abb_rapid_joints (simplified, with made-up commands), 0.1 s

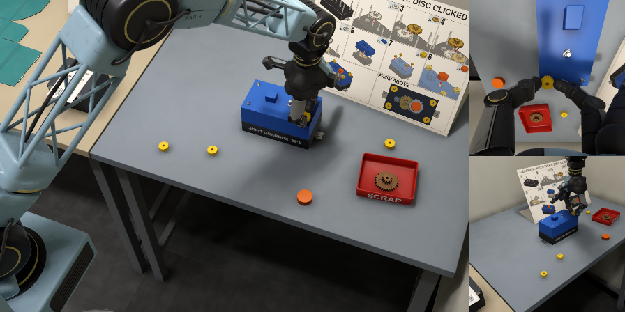R joints 37 41 7 92 -6 48 -24, 679 -383 118, 0 0 -100, 100 -6 0, 19, tips 0 -21 176, 30 128 154, 0 21 176, -30 127 155. Torso joints 485. Base. Camera -259 -683 1291, 52 28 -80, 39 -92 -6
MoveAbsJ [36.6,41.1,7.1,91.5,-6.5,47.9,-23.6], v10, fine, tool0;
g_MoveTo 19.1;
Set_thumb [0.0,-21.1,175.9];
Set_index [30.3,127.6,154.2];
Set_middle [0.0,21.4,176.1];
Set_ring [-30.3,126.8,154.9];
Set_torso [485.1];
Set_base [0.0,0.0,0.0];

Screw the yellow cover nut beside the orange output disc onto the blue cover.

MoveAbsJ [32.1,41.0,0.7,91.2,-0.8,48.0,-2.8], v300, fine, tool0;
g_MoveTo 4.4;
Set_thumb [0.0,-10.4,171.9];
Set_index [30.3,128.5,153.3];
Set_middle [0.0,13.1,173.4];
Set_ring [-30.3,126.9,154.9];
Set_base [0.1,-0.1,0.0];
